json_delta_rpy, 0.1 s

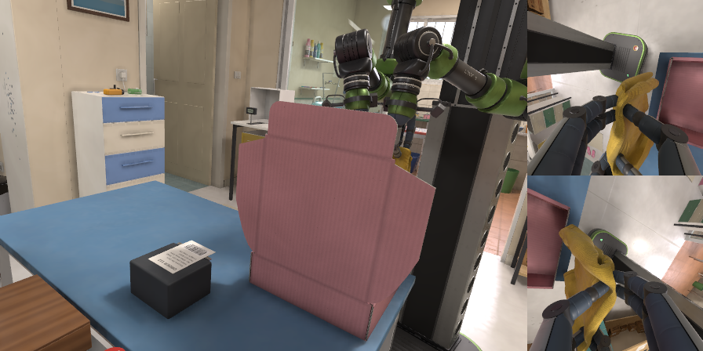R 402 -116 1048, -45 -8 -89, -70 -59 40, 1, tips 0 -16 143, 12 2 146, -12 3 148. L 382 -12 1049, -45 -8 -89, 88 13 -45, 2, tips 0 17 143, 12 -3 146, -12 -2 146. Base. Camera 1191 339 1188, -68 -68 -28, -73 68 8

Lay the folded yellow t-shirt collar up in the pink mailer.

{"right": {"grip": 0.00}, "left": {"grip": 0.00}}
